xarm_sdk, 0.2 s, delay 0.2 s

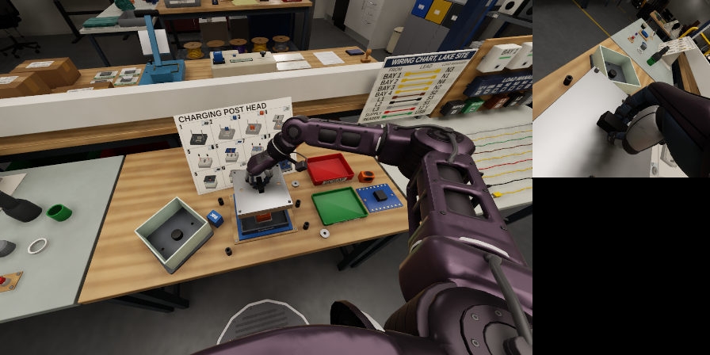R 466 -75 177, -1 1 -100, 3 100 1, 11, tips 12 27 104, 19 50 105, 5 51 105, -9 35 47, -18 35 43. Base. Head -13 52. Camera 126 -19 643, 61 -13 -78, -22 -98 0
arm.set_servo_cartesian([465.5, -75.0, 176.5, 179.4, -0.4, 178.2])
arm.set_gripper_position(113)
arm.move_thumb(12.4, 26.9, 103.9)
arm.move_index(19.4, 49.9, 105.4)
arm.move_middle(5.5, 50.5, 104.9)
arm.move_ring(-8.6, 35.2, 46.9)
arm.move_little(-18.4, 34.9, 42.6)
base.move(0.0, 0.0, 0.0)
head.move(-12.7, 51.5)

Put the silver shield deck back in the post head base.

arm.set_servo_cartesian([465.4, -75.3, 167.1, 179.4, -0.3, 177.8])
arm.set_gripper_position(0)
arm.move_thumb(14.9, 46.0, 96.5)
arm.move_index(17.7, 38.5, 101.0)
arm.move_middle(4.4, 41.6, 100.2)
arm.move_ring(-8.3, 34.9, 47.1)
arm.move_little(-18.1, 34.8, 42.5)
base.move(0.1, -0.1, 0.0)
